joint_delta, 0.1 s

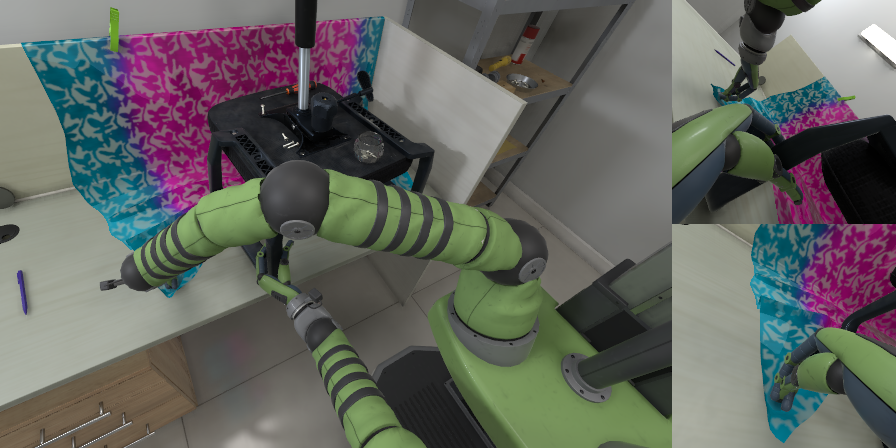R joints 14 59 -30 71 -43 42 107, 641 -654 13, 0 2 -100, -19 -98 -2, 0, tips 14 46 144, 22 41 141, 5 33 134. L joints -28 103 40 70 -46 -35 61, 371 -567 138, -44 -90 0, -90 44 1, 20, tips 15 -15 148, 23 -55 144, 6 -45 143. Torso joints 471. Camera 537 -123 785, -39 -53 -76, -87 49 11

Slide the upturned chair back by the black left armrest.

R492525513467523534514522t510451495i501509503m501514508 L499503503489483506513486t502473499i498516494m500502499
